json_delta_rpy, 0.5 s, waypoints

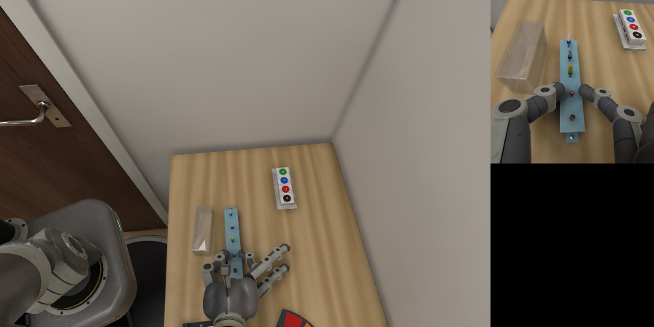R 397 -104 46, 36 72 -60, 91 -42 4, 18, tips 0 -22 176, 30 122 159, 0 19 178, -30 122 159. Camera 354 -250 763, 22 45 -87, 90 -44 0

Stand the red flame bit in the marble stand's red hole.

{"arm": {"position": {"x": 0.5, "y": -0.3, "z": 0.3}, "grip": 0.05, "thumb": {"thumb_x": 0.0, "thumb_y": 5.0, "thumb_z": 0.0}, "index": {"index_x": 0.0, "index_y": 2.0, "index_z": -2.0}, "middle": {"middle_x": 0.0, "middle_y": -5.6, "middle_z": 0.1}, "ring": {"ring_x": 0.0, "ring_y": 3.0, "ring_z": -2.0}}}
